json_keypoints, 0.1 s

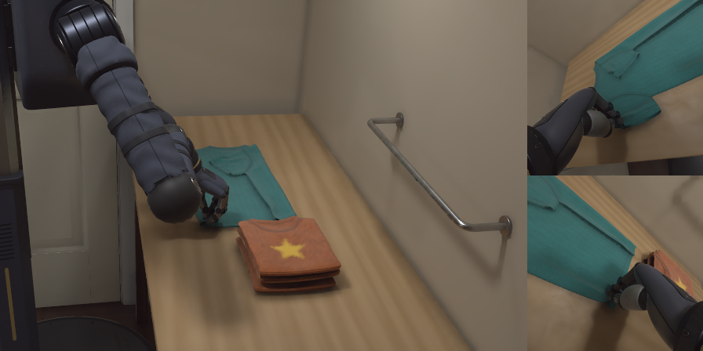R 333 -158 25, -7 1 -100, 98 -17 -7, 0, tips 14 45 124, 21 52 126, 3 51 126, -13 47 121, -28 48 109. L 309 164 48, -7 0 -100, -100 -6 7, 0, tips 12 -49 121, 21 -44 123, 4 -53 128, -12 -47 122, -27 -49 109. Camera -159 -1481 864, 38 80 -46, 92 -39 7
{"right": {"points": [341.1, -160.2, 144.6, 323.2, -156.7, 25.6, 342.8, -160.2, 24.2], "thumb": [14.0, 45.1, 124.3], "index": [21.4, 52.1, 126.2], "middle": [3.2, 50.5, 125.6], "ring": [-12.6, 47.0, 121.4], "little": [-27.6, 48.4, 109.3]}, "left": {"points": [317.3, 164.6, 167.3, 298.8, 163.4, 48.3, 318.8, 164.6, 46.9], "thumb": [12.0, -48.7, 121.2], "index": [20.9, -44.4, 123.4], "middle": [3.6, -53.4, 127.9], "ring": [-12.5, -46.5, 121.5], "little": [-27.2, -48.9, 109.3]}}

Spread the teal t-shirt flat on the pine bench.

{"right": {"points": [351.0, -162.2, 150.1, 326.8, -157.7, 32.2, 346.4, -161.2, 29.8], "thumb": [21.8, 88.2, 96.5], "index": [18.6, 25.6, 112.5], "middle": [5.1, 37.2, 117.9], "ring": [-12.6, 47.4, 121.7], "little": [-27.5, 49.2, 109.3]}, "left": {"points": [333.2, 162.8, 183.6, 308.7, 162.4, 65.7, 328.5, 163.2, 63.2], "thumb": [21.1, -83.1, 98.0], "index": [18.0, -24.2, 111.4], "middle": [4.9, -35.3, 117.9], "ring": [-12.4, -47.3, 121.7], "little": [-27.1, -48.8, 109.3]}}
